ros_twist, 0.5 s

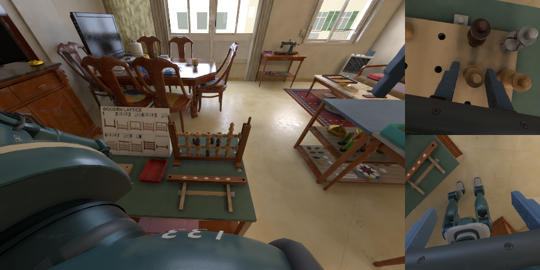R 393 -138 590, 0 0 -100, 0 -100 0, 110. L 186 724 46, -18 39 -90, 92 40 -1, 38. Base. Head 31 41. Camera 102 44 662, 65 39 -65, 52 -86 0

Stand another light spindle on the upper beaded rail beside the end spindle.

right_twist: {linear: {x: 0.000, y: 0.000, z: 0.000}, angular: {x: 0.00, y: 0.00, z: 0.00}}
right_gripper: {position: 0.110}
left_twist: {linear: {x: 0.000, y: 0.000, z: -0.001}, angular: {x: 0.00, y: 0.00, z: 0.00}}
left_gripper: {position: 0.016}
cmd_vel: {linear: {x: 0.000, y: 0.000}, angular: {z: 0.000}}
head: {pan: 0.00, tilt: 0.00}
